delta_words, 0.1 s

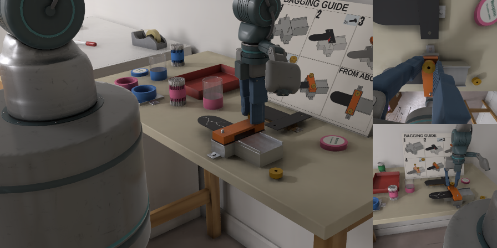R 132 449 1044, 0 100 0, 32 0 -95, 26. Camera 514, -2 40 92, 100 6 0

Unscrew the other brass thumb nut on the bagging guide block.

R up 3 cw 1 open 10
